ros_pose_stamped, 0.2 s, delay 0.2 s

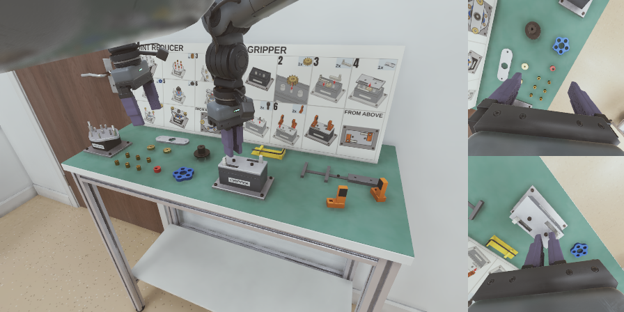R 458 49 101, 1 0 -100, -84 55 0, 14. L 458 291 169, 4 -13 -99, -97 -24 -1, 94. Base. Camera -35 -183 415, 77 36 -52, 39 -92 -5
right_pose: {position: {x: 0.4583, y: 0.0489, z: 0.1013}, orientation: {x: -0.476, y: 0.879, z: -0.001, w: 0.003}}
right_gripper: {position: 0.0144}
left_pose: {position: {x: 0.4576, y: 0.2914, z: 0.1691}, orientation: {x: 0.785, y: -0.615, z: 0.056, w: 0.037}}
left_gripper: {position: 0.0940}
base: {forward: 0.0000, left: 0.0000, turn_left: 0.000}

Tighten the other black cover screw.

right_pose: {position: {x: 0.4585, y: 0.0496, z: 0.1019}, orientation: {x: -0.795, y: 0.607, z: -0.001, w: 0.000}}
left_pose: {position: {x: 0.4581, y: 0.2912, z: 0.1695}, orientation: {x: 0.785, y: -0.615, z: 0.056, w: 0.037}}
base: {forward: 0.0000, left: -0.0001, turn_left: 0.000}
